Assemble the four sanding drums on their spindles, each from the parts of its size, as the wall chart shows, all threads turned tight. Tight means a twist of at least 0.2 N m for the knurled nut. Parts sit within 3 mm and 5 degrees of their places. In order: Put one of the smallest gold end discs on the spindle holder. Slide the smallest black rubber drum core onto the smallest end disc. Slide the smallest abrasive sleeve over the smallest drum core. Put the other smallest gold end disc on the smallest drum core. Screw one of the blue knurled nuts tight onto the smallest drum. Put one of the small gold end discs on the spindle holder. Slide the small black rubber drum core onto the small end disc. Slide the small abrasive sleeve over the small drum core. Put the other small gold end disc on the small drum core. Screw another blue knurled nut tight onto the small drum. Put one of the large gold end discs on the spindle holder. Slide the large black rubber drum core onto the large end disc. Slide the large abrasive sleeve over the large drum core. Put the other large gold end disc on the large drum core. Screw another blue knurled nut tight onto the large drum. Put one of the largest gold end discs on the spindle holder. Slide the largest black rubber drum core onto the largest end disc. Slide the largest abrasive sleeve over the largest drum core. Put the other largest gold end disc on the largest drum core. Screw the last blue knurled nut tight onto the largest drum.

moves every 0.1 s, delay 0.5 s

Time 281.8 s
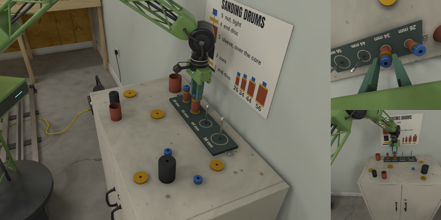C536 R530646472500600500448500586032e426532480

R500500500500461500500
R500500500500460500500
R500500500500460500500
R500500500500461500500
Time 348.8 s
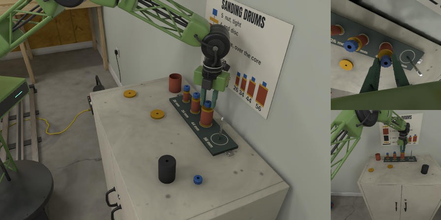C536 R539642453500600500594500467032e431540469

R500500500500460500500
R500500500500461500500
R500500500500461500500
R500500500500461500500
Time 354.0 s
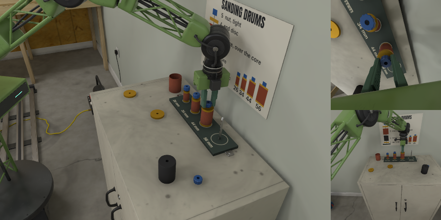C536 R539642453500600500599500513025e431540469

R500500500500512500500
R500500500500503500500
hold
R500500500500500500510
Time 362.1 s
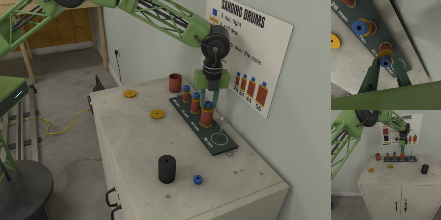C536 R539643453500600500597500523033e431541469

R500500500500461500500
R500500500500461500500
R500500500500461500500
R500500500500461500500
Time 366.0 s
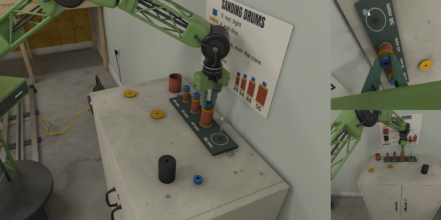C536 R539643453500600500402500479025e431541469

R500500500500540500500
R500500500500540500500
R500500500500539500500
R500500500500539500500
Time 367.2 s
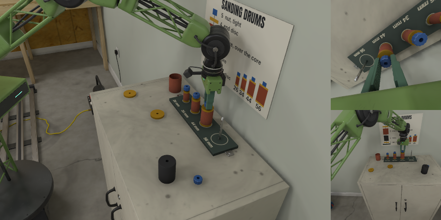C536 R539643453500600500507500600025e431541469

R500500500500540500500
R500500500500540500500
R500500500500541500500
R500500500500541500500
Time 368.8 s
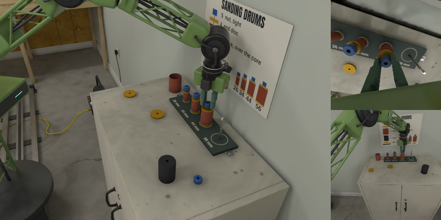C536 R539643453500600500579500439026e431541469

hold
hold
hold
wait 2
R500490500
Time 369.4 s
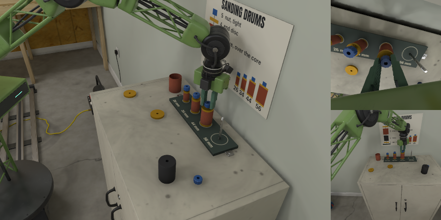C536 R539643453500600500579500438028e431541469

R499479500500499500532
R493473503499493500500
R486475505500486500500
R479483508500483500500
R474495508500483500500
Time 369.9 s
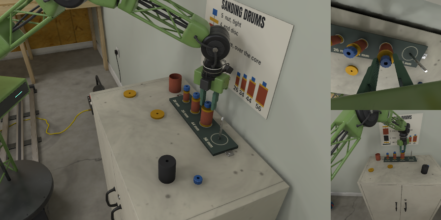C536 R539642453500600500578500438035e431540469

R474504510500483500500
R475506509500483501500
R477507508500483501500
R479510508500483500500
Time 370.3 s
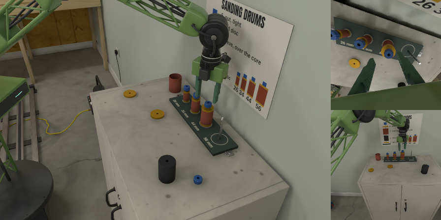C536 R534632454500600500586500450067e424531470

R479510508500483500500
R479511508500483500500
R479511507500483501500
R479511507500483501500
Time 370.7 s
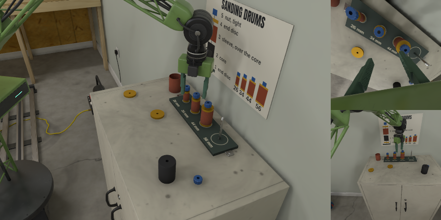C536 R523633458500600500597500474067e417523473

R479513508500483500500
R478513508500483500500
R478513508500483500500
R478517508500483501500
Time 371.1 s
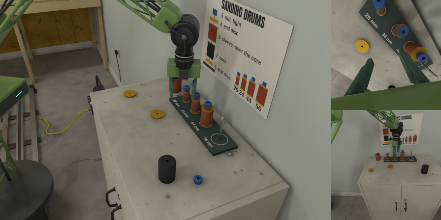C536 R513638461500600500600500501067e413517474

R476520508500483501500
R477522508500485500500
R484520506501490500500
R492517503
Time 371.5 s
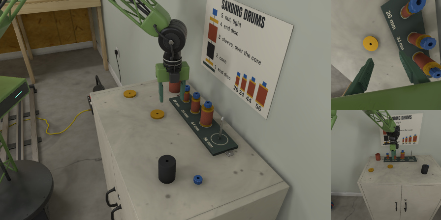C536 R504644464500600500596500527067e409514476

R497512500500499500500
R499505500
hold
hold
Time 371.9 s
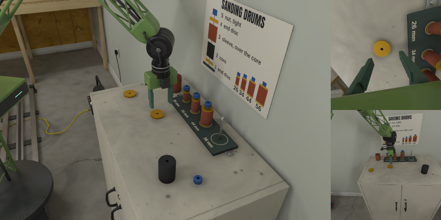C536 R494653468500600500587500549067e408513477

hold
hold
hold
R500507500
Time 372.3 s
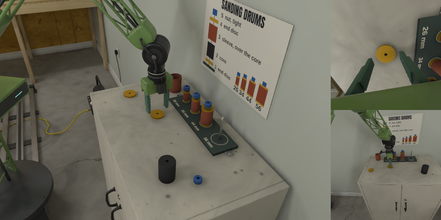C536 R492657468500600500586500551067e409514477

R499513500
R499515500
R499512500
R501508500
R501504500
hold
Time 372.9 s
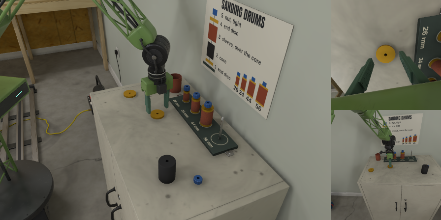C536 R492659468500600500586500551067e411515477

R500500500500500500478
hold
hold
hold
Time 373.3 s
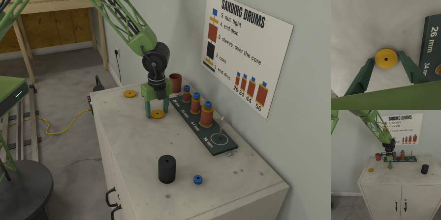C536 R492664468500600500586500551067e413517477

hold
hold
R502489499500497500500
R505478497500493500500
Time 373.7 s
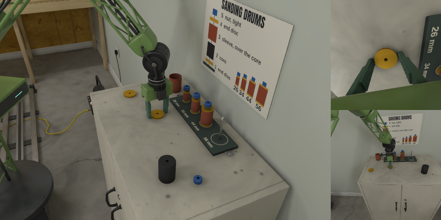C536 R492664468500600500586500551056e413517477

R512472491500488500500
R519472486500484500500
R522476484500482500500
R523480485500482500500
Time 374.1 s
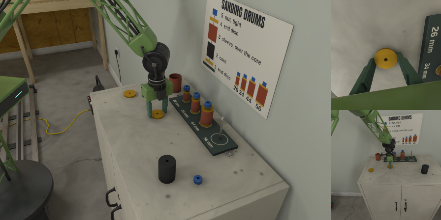C536 R492663468500600500585500552055e412516477

R524484485500482500500
R523485484500482500500
R522486484500482500500
R522488485500482500500
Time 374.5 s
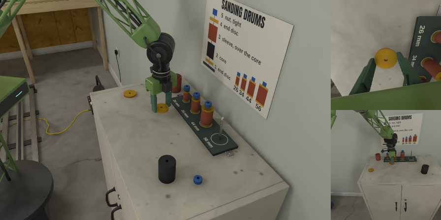C536 R499651463500600500573500568055e410515474

R522489485500482500500
R522488485500482499500
R522489485500482499500
R521490485499482500500
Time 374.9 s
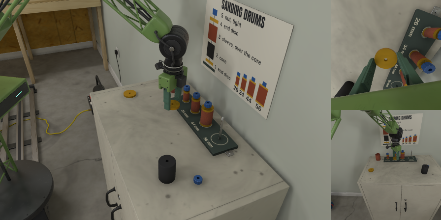C536 R509643457500600500551500586055e414519471

R522489485499482500500
R523488485500482500500
R524489484500482500500
R525490483500482499500
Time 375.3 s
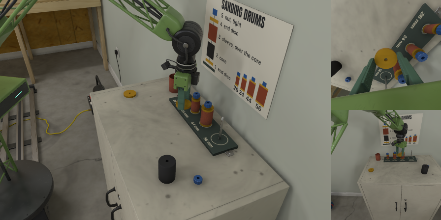C536 R519638450500600501525500597055e418524467

R527491482500482499500
R528492480500482500500
R530498479500483500500
R528505480500485500500
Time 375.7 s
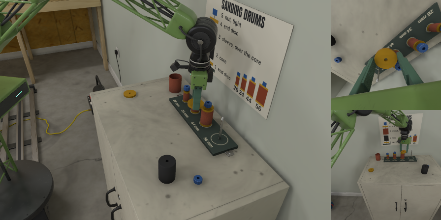C536 R529633444499600500497500600055e424532464

R519513487500491499500
R509517495
R502511499
R501506500
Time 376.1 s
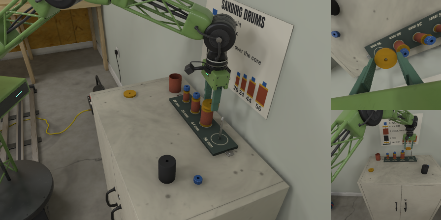C536 R542629436499600500469500595055e433546459

hold
hold
hold
hold
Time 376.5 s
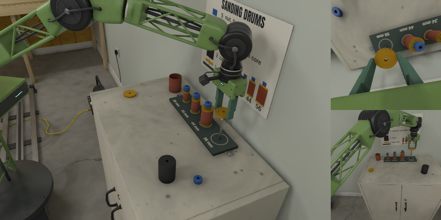C536 R549634431500600500459500591055e437554456

hold
R499501500
R499502500
R500503500
R500505500
R500506500
R500505500
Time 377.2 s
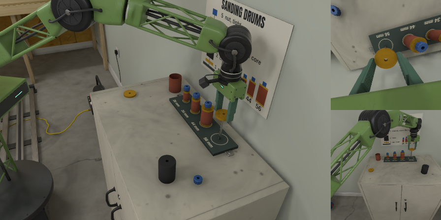C536 R549635431500600500459500591055e437554456

R500504500
hold
hold
hold
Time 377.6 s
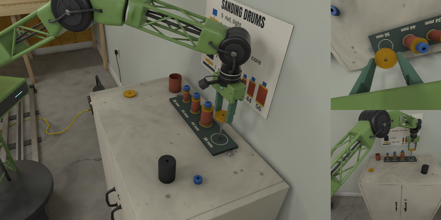C536 R548637431500600500459500591055e437554456

R500511500
R500524500
R500536500
R500540500
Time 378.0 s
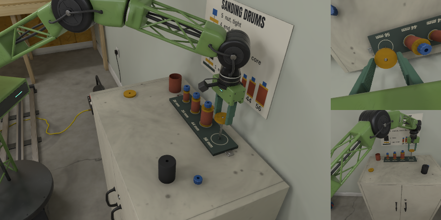C536 R549638431500600500459500591055e437555456

R500534500
R500524500
R499512500
R500505500500500500510
